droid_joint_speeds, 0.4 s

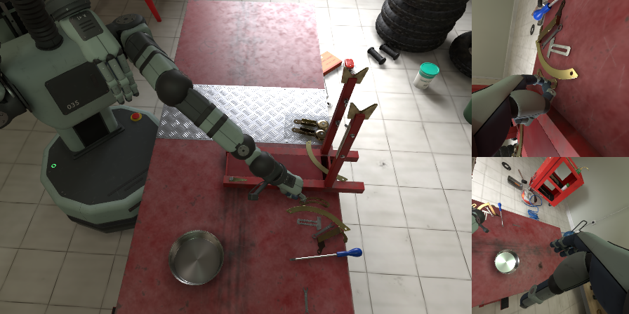R joints 170 -17 37 50 65 -72 -26, 447 11 535, 0 0 -100, 100 0 0, 81, tips 13 -10 103, 18 89 104, 3 90 105, -11 90 102. L joints 101 -13 -34 56 -2 -29 36, 656 322 19, -22 24 -95, -87 -49 7, 0, tips 28 -65 79, 24 -92 102, 4 -34 54, -8 -31 49. Torso joints 291. Camera 919 -132 945, -42 37 -83, 67 74 0

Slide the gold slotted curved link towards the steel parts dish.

[-0.01, 0.00, -0.01, -0.01, 0.00, 0.00, 0.00, 0.00, 0.000, 0.000, 0.000, 0.000, 0.000, 0.000, 0.000, 0.000, 0.000, 0.000, 0.000, 0.000, -0.06, 0.02, 0.00, -0.05, 0.02, 0.01, 0.01, 1.00, 0.000, 0.000, 0.000, 0.000, 0.000, 0.000, 0.000, 0.000, 0.000, 0.000, 0.000, 0.000, 0.000]
